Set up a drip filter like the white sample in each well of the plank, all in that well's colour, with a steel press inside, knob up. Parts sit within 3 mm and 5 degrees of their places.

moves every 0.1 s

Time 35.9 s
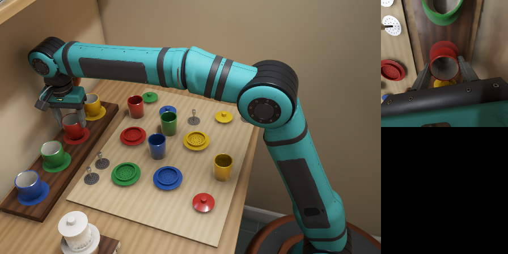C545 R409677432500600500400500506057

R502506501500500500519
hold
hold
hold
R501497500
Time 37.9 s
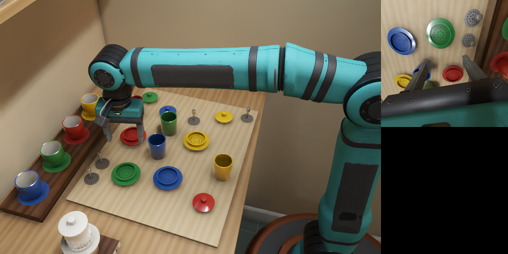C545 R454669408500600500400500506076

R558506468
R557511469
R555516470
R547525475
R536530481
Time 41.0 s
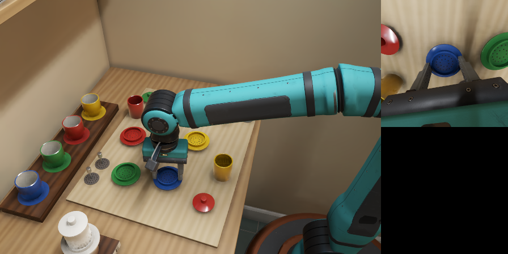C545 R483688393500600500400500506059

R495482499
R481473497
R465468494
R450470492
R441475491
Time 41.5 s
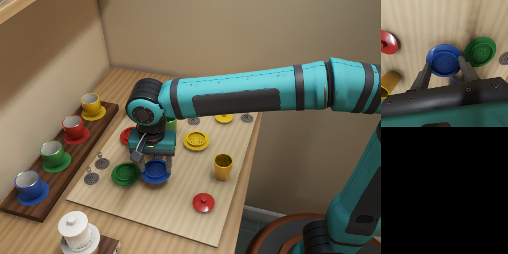C545 R476680391500600500400500506059

R437480491
R435483490
R434485490
R434486490
R435486490
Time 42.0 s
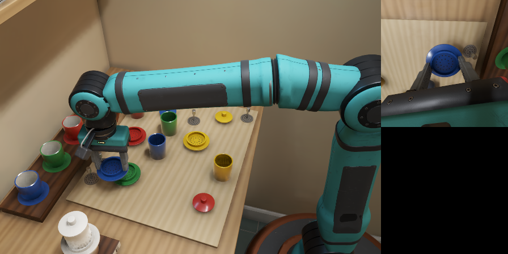C545 R448672387501600500400501506059

R435486490
R435486490
R435486490
R435486490
R436488491
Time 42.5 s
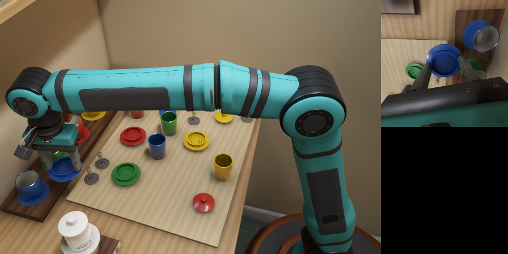C545 R417666381501600500400501506059

R440492492
R446497492
R461504494
R476508496
R490507498
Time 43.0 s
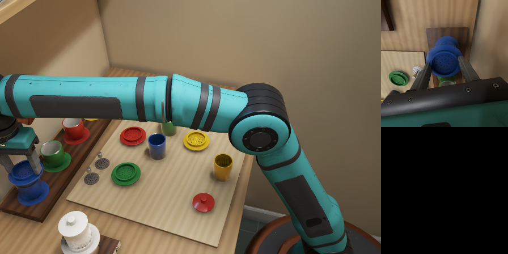C545 R396666378501600500400501506059

hold
R500500500
hold
hold
hold
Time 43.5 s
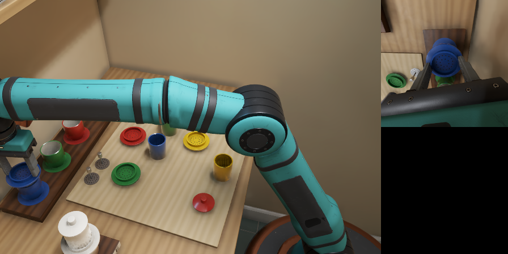C545 R395667378500600500400500506059

R502502500
R502506500
R501509500
R501509500
R501508500
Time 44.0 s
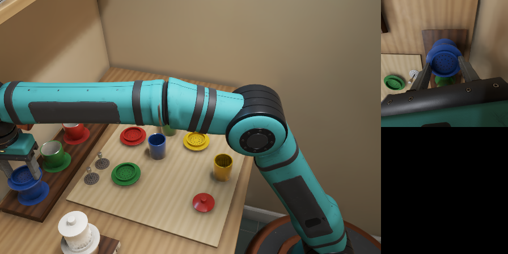C545 R395670378500600500400500506059

R501506500500500500517
hold
hold
hold
R502497501
R503490501
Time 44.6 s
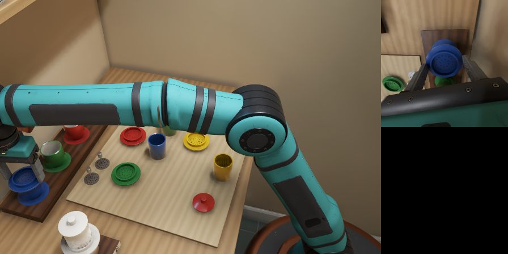C545 R395672378501600500400501506076

R506482502
R519478505
R535480510
R552487515
R562493518
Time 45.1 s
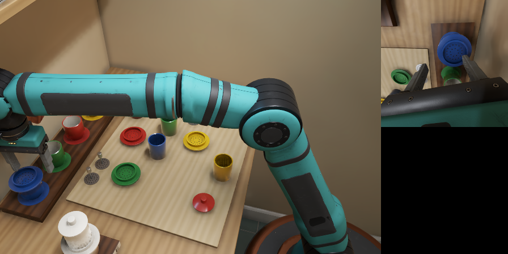C545 R404666381500600500400500506076

R566501519
R567506519
R567508519
R567510519
R566514519
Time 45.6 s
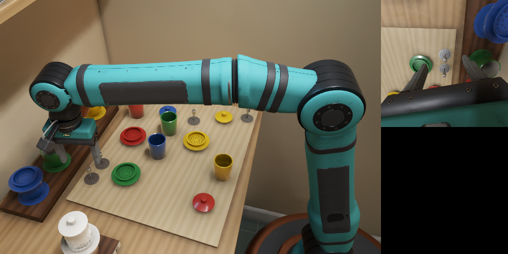C545 R431668389500600499400500506076

R563519517
R553527515
R542533512
R526532507
R514526504
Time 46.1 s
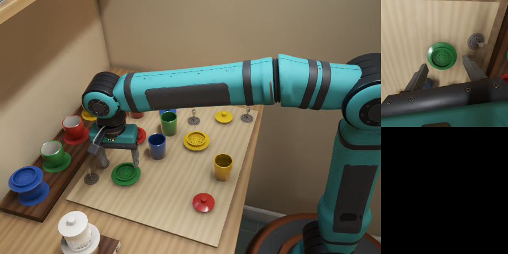C545 R452680395500600499400500506076

R506515501
hold
hold
R501498500
hold
hold
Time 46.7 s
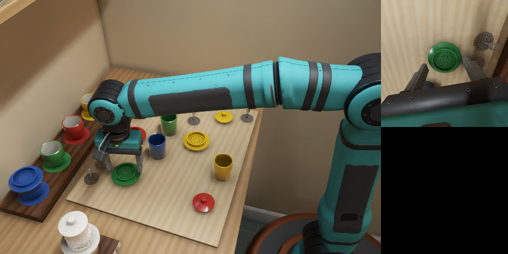C545 R453684396500600500400500506076

R501502501
R501505501
R501507500
R501508500
R502507500
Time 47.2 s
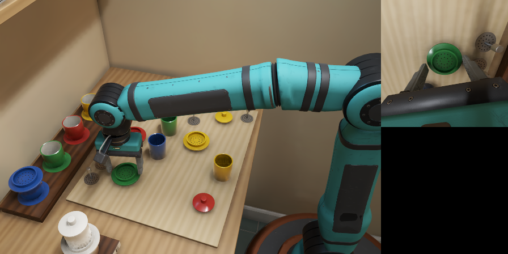C545 R453687396501600500400501506076

R502507500
R501504500
hold
hold
R501498500500500501477
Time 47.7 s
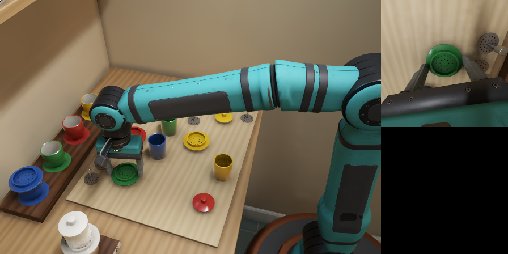C545 R453689396501600500400501506076

hold
hold
hold
R501497501
R501490501500500500493
R499479501500500500504
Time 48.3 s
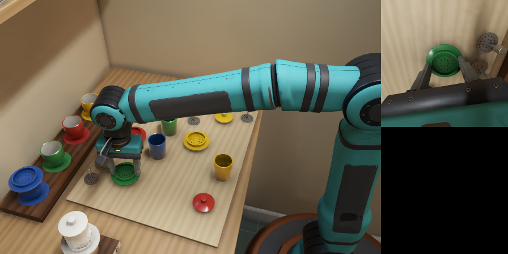C545 R453688396500600500400500506059

R489465502
R476456505
R460457508
R448463511
R440472512
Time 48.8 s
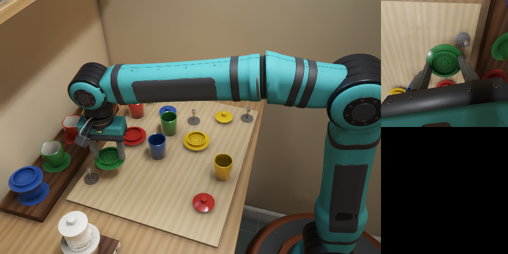C545 R442672398500600500400500506059

R436477513
R435481513
R435484513
R438489512
R445495511
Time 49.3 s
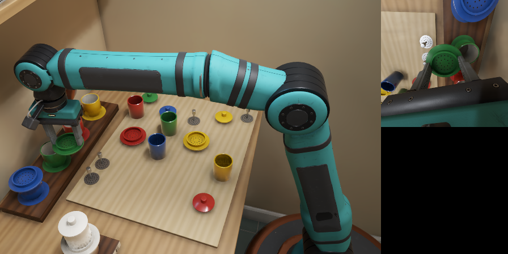C545 R414665403500600500400500506059

R459502509
R474507506
R488507503
hold
hold
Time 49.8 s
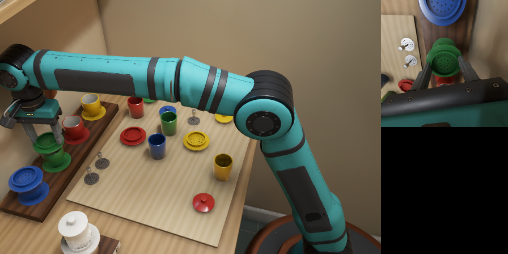C545 R402667405500600500400500506059

hold
R502502500
R502506500
R502510500
R502510500
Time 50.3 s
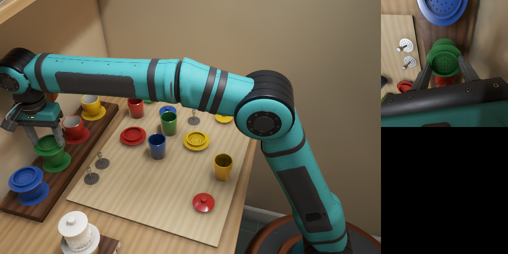C545 R402670405500600500400500506059

R502508500
R502505500500500500517
hold
R501500500
hold
R501497500
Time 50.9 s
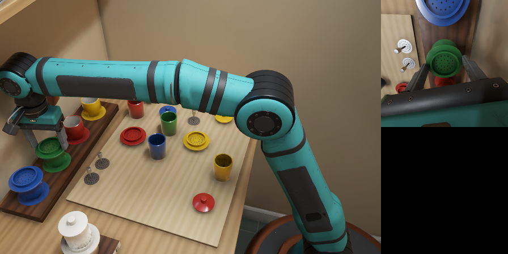C545 R402672405500600500400500506076

R503490501
R507481502
R523476505
R540477509
R558484512
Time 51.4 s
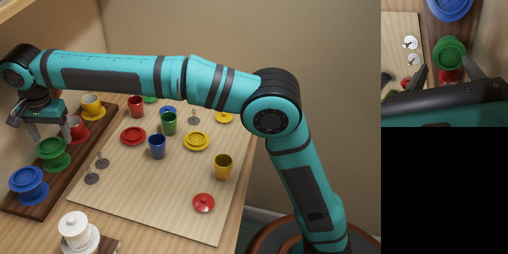C545 R408666406500600500400500506076

R567491515
R571499516
R572502516
R572504516
R572505515
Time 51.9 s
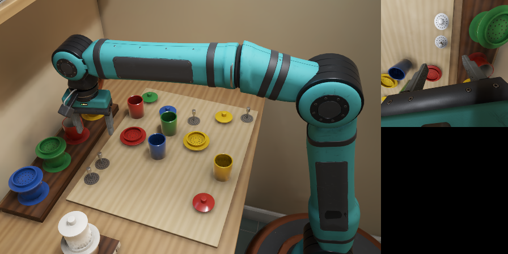C545 R436665413500600500400500506076

R572505515
R572505515
R571505516
R571505516
R571505516
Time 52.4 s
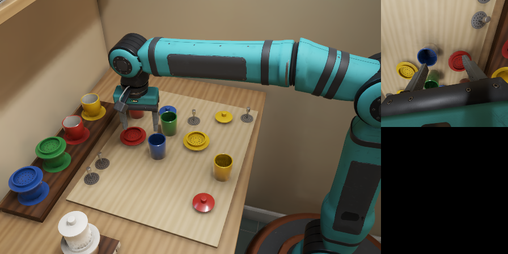C545 R466668420500600499400500506076

R572506516
R571509515
R568514514
R559524512
R548531510
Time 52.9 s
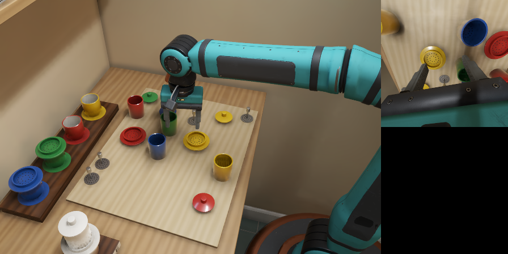C545 R495673427499600499400500506076

R531533507
R517527503
R506516501
R502507500
hold
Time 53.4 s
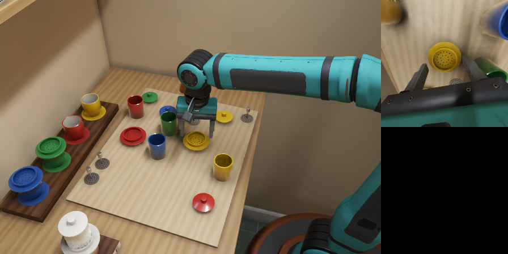C545 R503684429500600500400500506076

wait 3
R500499499
hold
hold
R500499499
hold
hold
R501502499
R501505499
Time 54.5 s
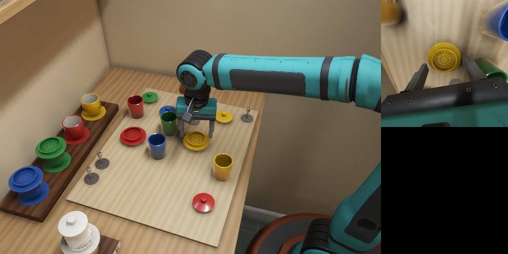C545 R502684429500600500400500506076

R501508499
R501509500
R501509500
R501507500
R501504499
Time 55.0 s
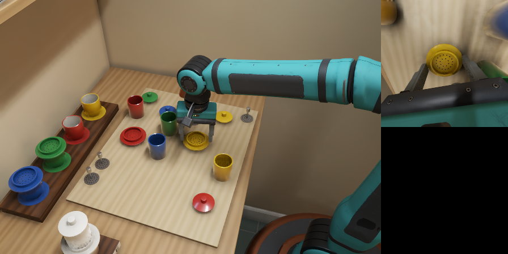C545 R502688429500600500400500506076

hold
hold
R500499500500500500477
hold
hold
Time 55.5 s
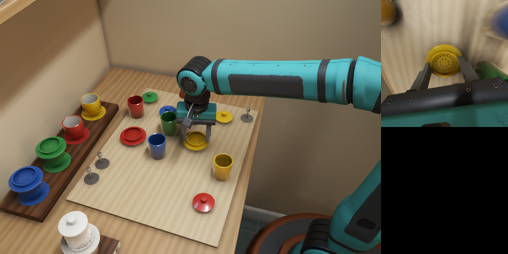C545 R502689429500600500400500506059

hold
R501498499
R501491499500500500493
R500480500500500500504
R494465502
R486453505
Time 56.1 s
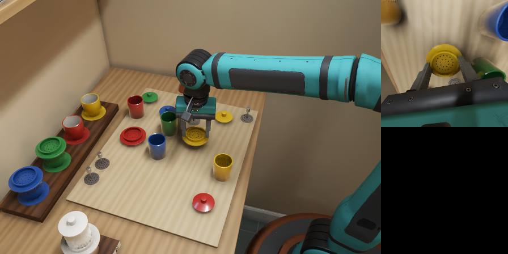C545 R501681429500600500400500506059

R473451510
R461455515
R450467519
R443476521
R439486522
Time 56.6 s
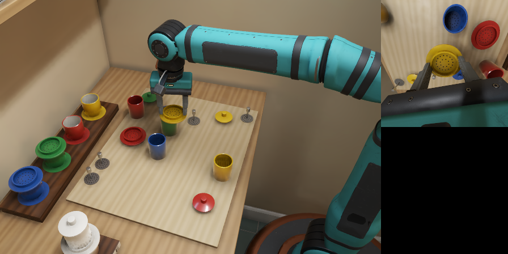C545 R483666436501600500400501506059

R438491523
R438494523
R438495523
R438495523
R438496523
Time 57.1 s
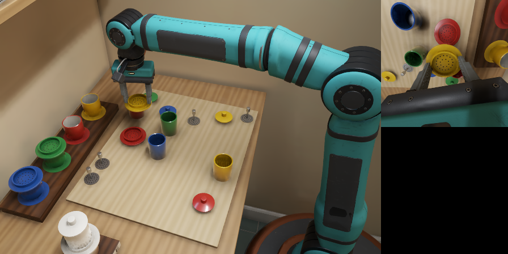C545 R456664445501600500400501506059

R438496523
R439496523
R439496523
R440498522
R443502521
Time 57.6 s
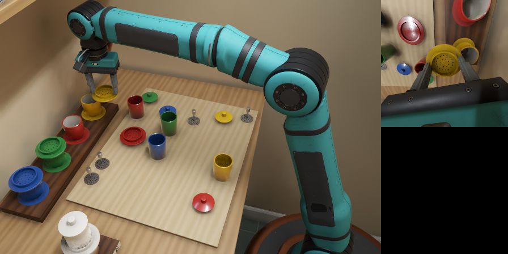C545 R429663455501600500400501506059

R451506518
R465510513
R479511508
R491508504
hold
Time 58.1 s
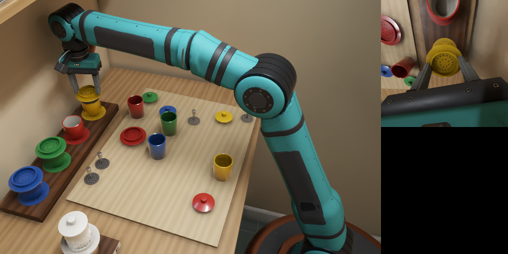C545 R417667459500600500400500506059

hold
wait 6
R502502500
R502506500
R502510500
R502510499
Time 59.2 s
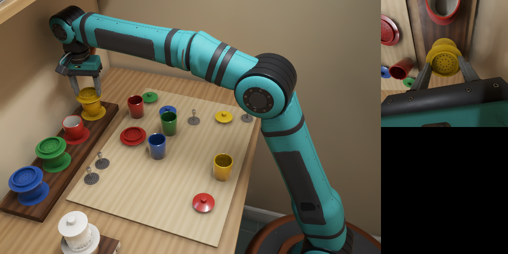C545 R417669459500600500400500506059

R502508499
R502506499500500500517
hold
hold
hold
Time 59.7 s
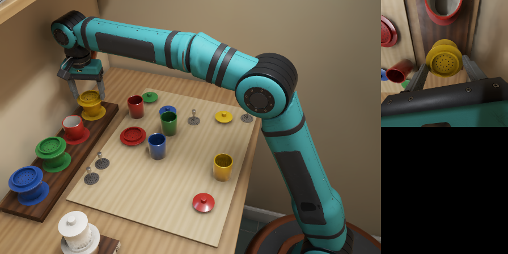C545 R417672459500600500400500506076

R501497500
R501490500
R503482499
R511476493
R522476485
